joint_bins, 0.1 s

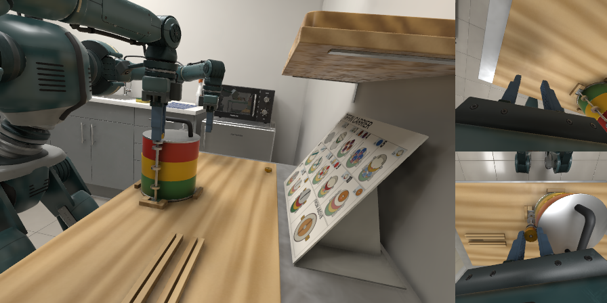R joints 108 30 -96 106 -74 89 -118, 411 -81 1004, 0 0 -100, -23 97 0, 24. L joints 94 63 -87 107 93 -96 -126, 435 302 963, 0 0 -100, 17 -99 0, 41. Torso joints 354. Base. Camera 650 -600 1127, -14 96 -26, 98 18 11

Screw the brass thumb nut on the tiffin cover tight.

129 128 127 128 129 127 149 33 128 128 128 128 128 128 128 95 128 128 128 128
